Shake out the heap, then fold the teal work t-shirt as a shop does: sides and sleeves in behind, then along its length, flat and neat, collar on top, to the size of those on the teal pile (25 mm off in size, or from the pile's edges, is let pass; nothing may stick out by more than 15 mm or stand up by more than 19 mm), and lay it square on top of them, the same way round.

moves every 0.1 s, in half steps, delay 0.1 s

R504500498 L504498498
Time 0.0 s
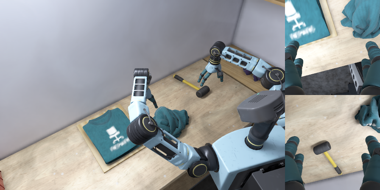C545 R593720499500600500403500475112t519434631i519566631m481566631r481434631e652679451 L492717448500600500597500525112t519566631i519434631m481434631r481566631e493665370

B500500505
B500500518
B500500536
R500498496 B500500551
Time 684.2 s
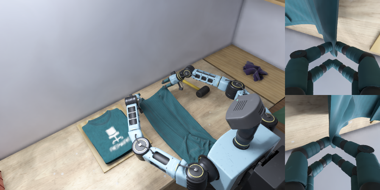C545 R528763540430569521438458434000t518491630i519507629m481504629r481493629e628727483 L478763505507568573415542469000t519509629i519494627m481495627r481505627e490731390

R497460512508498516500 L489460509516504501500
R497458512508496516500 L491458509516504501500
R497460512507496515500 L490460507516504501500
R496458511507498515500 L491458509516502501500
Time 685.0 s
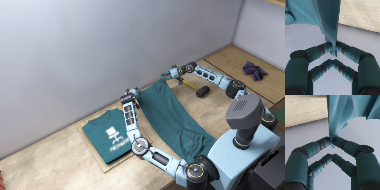C545 R525749545420554524448454428000t518491630i519507629m481504629r481493629e629727483 L474749509509555583414546479000t519509629i519494627m481495627r481505627e490730389

R496458511508498514500 L493458508515502504500
R495456509508498514500 L492456506515502504500
R495456509508498512500 L494456507515502504500
R497458508508498512500 L494458507515502504500
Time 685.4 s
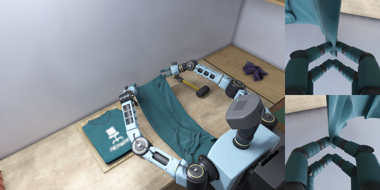C545 R524742548415547525452454425000t518491630i519507629m481504629r481493629e628726483 L473742511509548587412545484000t519509629i519494627m481495627r481505627e490729390

R499462507507498510500 L495462504514502502500
R500470504506498508500 L496470502
R499478503505500506500 L498478501507500501500
L500486500
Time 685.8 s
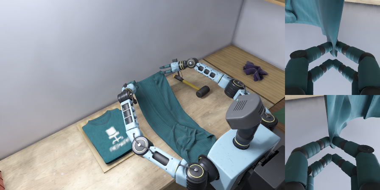C545 R524736549413542526455454423000t518491630i519507629m481504629r481493629e627725483 L471736512509542590412545488000t519509629i519494627m481495627r481505627e491728391

L502492499503500501500
R502496495
hold
hold
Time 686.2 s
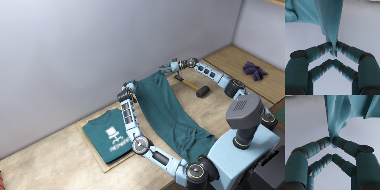C545 R523735550412540527456454423000t518491630i519507629m481504629r481493629e627725483 L471735513509540591411545489000t519509629i519494627m481495627r481505627e491728391

R503498497
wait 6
R504502494502498499500 L504502494501502502500
R505506491502494499500 L505508491501504502500
R509516487504490498500 L509516485500510504500
R511524482508486498500 L513526481499514507500
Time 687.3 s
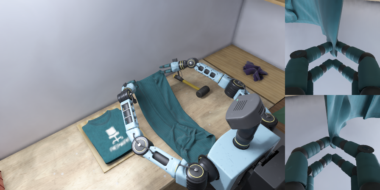C545 R524735549412540526456455422000t518491630i519507629m481504629r481493629e627726483 L471736512510540591411545490000t519509629i519494627m481495627r481505627e491729390

R517534475512480497500 L520534476501520511500
R519538469514476496500 L522540470502524514500
R522538466515472495500 L524540467501528517500
R523534463518470496500t501511495i500485492m500485492r500515492 L525534464502530519500
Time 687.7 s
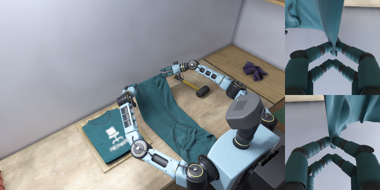C545 R525741546411541519463460416000t518491630i519507629m481504629r481493629e631729483 L474741509516541590408540498000t519509629i519494627m481495627r481505627e489732388

R523528463521468497500t501509496i500487493m500487493r500514493 L524526467505530520500
R524522465522470501500t500512495i500483491m500484491r500517491 L524520467507530521500
R522516466525470502500t500514493i500480489m500480489r500520488 L525516469510530522500
R521512468525470502500t500516492i500477486m500477486r500523486 L523512469511530524500
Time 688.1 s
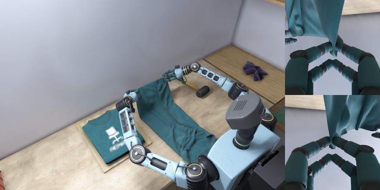C545 R529746540409541509478471407000t519492630i519507629m481504629r481493629e635734484 L478746504526541587405529515000t519509629i519494627m481495627r481505627e487737384

R521512468525470502500t500518490i500474483m500475483r500526483 L523512469511530524500
R521510468525470502500t500513494i500481490m500482489r500519489 L522510470510530522500
R521510468525472502500t500508497i500488495m500489495r500512494 L522510472510528522500i500526484
R518508467525472502500 L522508472511528524500
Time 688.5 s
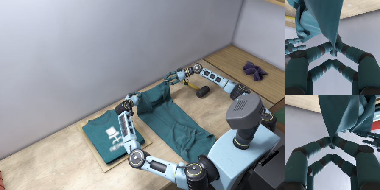C545 R532748535408540499494485401000t518492629i519506629m481504629r481493629e638737483 L481749499535540585406515532000t519509629i519494627m481495627r481505627e487740380

R518510467525474502500 L523510469512526525500
R521508468528474503500i500487494m500488494r500513494 L522508470513526525500
R521508468528476505500t500509496 L523508469513524525500t500481490
R521508468530476504500 L522508470514524526500i500526483
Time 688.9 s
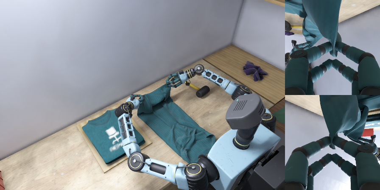C545 R535750530409540492509500400000t518492630i519507629m481504629r481493629e641739483 L485750495542540581412499547000t519510629i519494628m481495627r481505627e486742378

R522508470530478504500m500487494 L522508470514522526500
R521508468530476504500 L522508470514522526500
R521508468530476504500 L522508470514522526500
R521508468528476505500 L522508470513524527500
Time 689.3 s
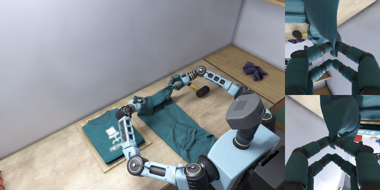C545 R538752525409540487522518404000t518492630i519507629m481504629r481493630e646741483 L488752490547540579420482557000t519509629i519494628m481495627r481505627e485744374

R519506469528478505500 L522506470513524527500
R520506471528478505500 L522506470514524526500
R519506469528478505500 L520506471513522525500
R518506472528478503500 L521504473513520523500
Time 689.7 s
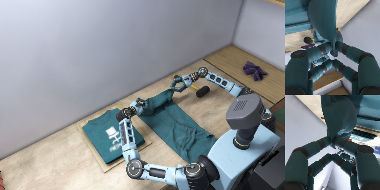C545 R541753520411541482533534412000t518492630i519507629m481504630r481493630e649743482 L492753485551541576432465564000t519509629i519494628m481495627r481505627e484746370

R516504477523482503500 L516504477509518520500
R513502481519484502500 L515502480508516518500
R509500487514490502500 L511502486506512513500
R507500490509492500500 L507500490506508508500
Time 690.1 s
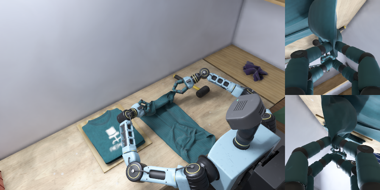C545 R543754516412543478542547422000t518492630i519507629m481504630r481493630e652744481 L495754481553543573444453568000t519509629i519494628m481495627r481505627e484747368

R506500493504496500500 L504500494
hold
L501498497500500500500
L501498497
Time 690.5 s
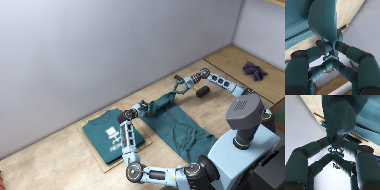C545 R544755515413543477544550426000t518492630i519507629m481504630r481493630e653744481 L495755480554543572448450569000t519509629i519494628m481495627r481505627e484747367

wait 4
R499498498
hold
hold
hold
R505500496503498501500 L504498494501502502500
R509500491505498502500 L506500489503504505500
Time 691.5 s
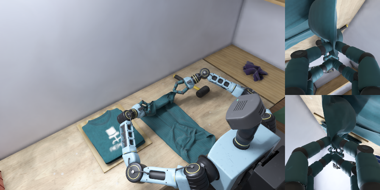C545 R544755515413543477544550426000t518492630i519507629m481504630r481493630e652744481 L495755480554543572448450569000t519509629i519494628m481495627r481505627e484747367

R518502483510494502500 L510500478504506509500
R524502476514490502500 L513502470506510513500
R529502471517488503500 L517502466508512516500
R529502471519486502500 L516502464509514516500
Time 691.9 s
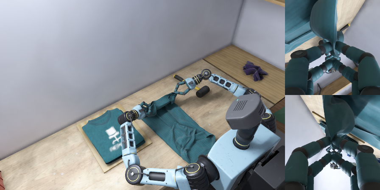C545 R547755512413544477546555430000t518492630i519507629m481504630r481493630e655744481 L497755477555544571453446570000t519509629i519494628m481495627r481505627e483747365

R529504471519486502500 L517504466509514516500
R527504472517484503500 L515504467509514516500
R525506473517484503500 L516504468509516516500
R523506474515484504500 L516506468508516514500
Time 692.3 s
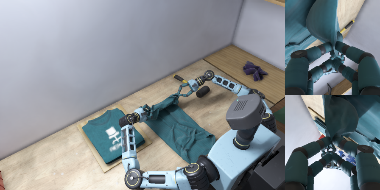C545 R551756508414545475551562440000t518492630i519507629m481504630r481493630e660745480 L499756471556545569464438570000t519509629i519494628m481495627r481505627e482748360

R521506475517484503500 L517506470510516513500
R522506477515484504500 L515508471510516513500
R520508476517484503500 L515508471508516514500
R519508478515486504500 L514506474508516514500
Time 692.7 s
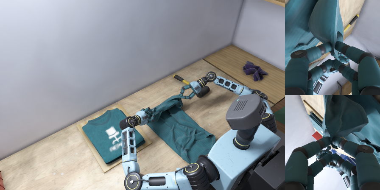C545 R555757504416546471554568451000t518492630i519507629m481504630r481493630e664745478 L502757467558546567475431569000t519509629i519495628m481495627r481505627e482748356

R516506482512488503500 L512506479508512512500
R511504486508492503500 L509504485506508508500
R507500492505494502500
R503500497 L503500497501504502500
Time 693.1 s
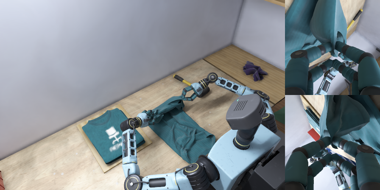C545 R557758501417547469556573460000t518492630i519507629m481504630r481493630e666745477 L503758463560547565484427567000t519509629i519495628m481495627r481505627e482749353

hold
hold
hold
hold
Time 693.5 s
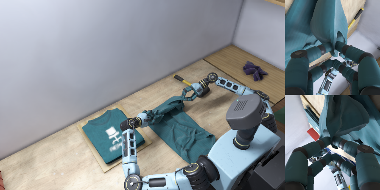C545 R557758501417547469556573461000t518492630i519507629m481504630r481493630e666746477 L504758463560547564486427567000t519509629i519494628m481495627r481505627e482749354

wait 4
R501500497
R503500497502500499500 L502500495501500502500
R504504494504498500500 L504504494502500504500
R506508493507496501500 L505508491503502507500
R507512490512494501500 L507512490504506509500
R509518487515492500500 L508518488506508513500
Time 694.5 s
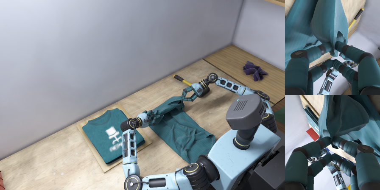C545 R557759501418547469556574463000t518492630i519507629m481504630r481493630e667746477 L504759463560548564487427567000t519509629i519494628m481495627r481505627e482749353

R510522484518492501500 L509522485508510516500
R512524483520490500500 L510524482508510518500
R512524483521490502500 L511524482508510518500
R513524485520490500500 L512526483508510518500
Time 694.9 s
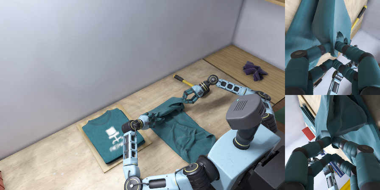C545 R559763499419550470558577472000t518492630i519507629m481504630r481493630e669746476 L505762461559550563496423564000t519509629i519494628m481495627r481505627e482749351

R511526486520490500500 L510526484508510518500
R511526486520488500500 L511526486508512518500
R512528488520488500500 L511526486507512519500
R512526488520488500500 L511526486507512519500
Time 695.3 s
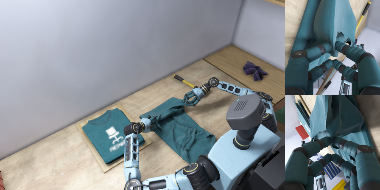C545 R560767496421553471559579485000t518492630i519507629m481504630r481493630e671746475 L506767458557553563508420560000t519509629i519494628m481495627r481505627e482750348

R515526489521490497500 L512526488505510520500
R515526489521490497500 L513528490505510520500
R516528491521490497500 L516528491505510520500
R516528492519488498500 L516528491505512520500
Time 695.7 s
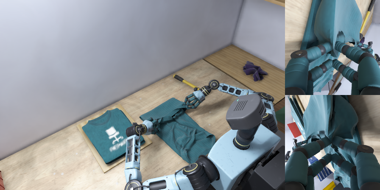C545 R562772495423558473560580498000t518492630i519507629m481504630r481493630e673747474 L508772457555557561521420556000t519509629i519494628m481495627r481505627e483750347

R517528494519488498500 L516528492505512520500
R517528494518488496500 L517528494504512518500
R518528496518488496500 L518528496502510519500
R520526500518490496500 L520526500501510517500
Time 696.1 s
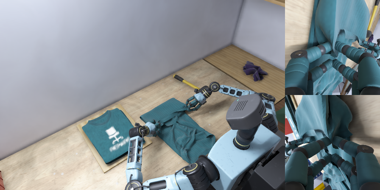C545 R565777494426562474561578511000t518492630i519507629m481504630r481493630e674747473 L511777456552561559533421552000t519509629i519494628m481495627r481505627e483751346

R518522501516492497500 L519522502503508516500
R516516501512494497500 L516516501503506512500
R512512501508496498500 L511510499502504508500
L506504499
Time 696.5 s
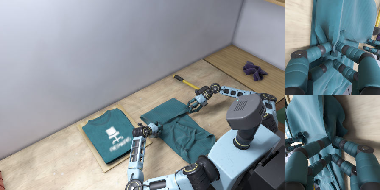C545 R568781494428566476562576521000t518492630i519507629m481504630r481493630e676746473 L514781456549565558543424549000t519509629i519494628m481495627r481505627e483752348

hold
L502500499
hold
hold
hold
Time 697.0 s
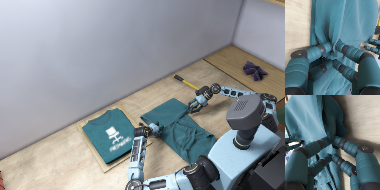C545 R569782494429566477562575523000t518492630i519507629m481504630r481493630e676746472 L514782456549566557545425549000t519509629i519494628m481495627r481505627e483752348

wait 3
R504498498502498499500 L503498501
R505498502505496497500 L504496505499498498500
R510498508511490495500 L509490509498496496500
R515500513516486492500 L513486514497494495500
R518500516520484491500 L516484517497492493500
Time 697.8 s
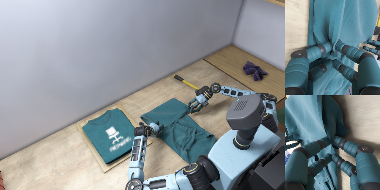C545 R570782495431568477563573528000t518492630i519507629m481504630r481493630e676746473 L515781457549566557543425550000t519509629i519494628m481495627r481505627e483752349

R521500517522482490500 L519482518497490493500
R521498517522482490500 L517482518496490491500
R519498518522482490500 L518480520498490490500
R518500516522480490500 L516482521498490490500
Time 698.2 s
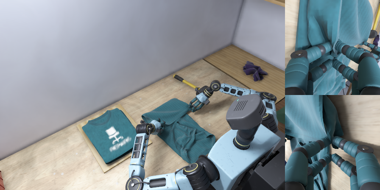C545 R573782498437575479563565542000t518492630i519507629m481504630r481493630e675745474 L518778460549565558537424554000t519509629i519494628m481495627r481505627e483752352

R519502518521480488500 L516482521498490492500
R517502518520480486500 L516482521497490493500
R517504518519480485500 L517480523497490493500
R516506517519480485500 L515482524497490493500
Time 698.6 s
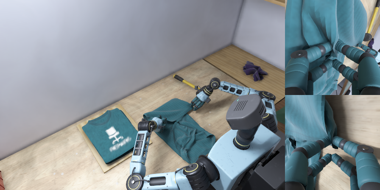C545 R576783502445581481561555557000t518492630i519507629m481504630r481493630e674744475 L521775464549564560530423557000t519509629i519494628m481495627r481505627e484753356

R516510517517480485500 L515482524498490492500
R515510517517480485500 L514482522498490492500e500494524
R514510516516482486500 L514482520498490492500
R510508513515486489500 L510486517
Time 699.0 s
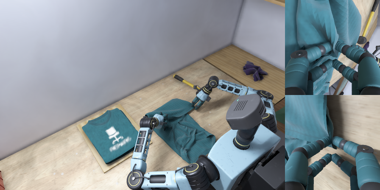C545 R579785505454587484558543569000t518492630i519507629m481504630r481493630e671743476 L523773469548562562523423560000t519509629i519494628m481495627r481505627e484753360

R508506507510490493500 L505490511498494496500
L504496505
R502500499504498498500
L502498499
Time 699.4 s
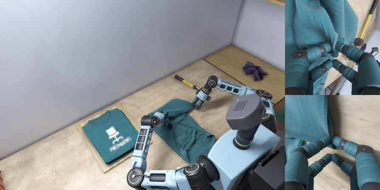C545 R580786507458590486556537574000t518492630i519507629m481504630r481493630e670743477 L524771471547562562519424561000t519509629i519494628m481495627r481505627e484752362

hold
hold
hold
hold
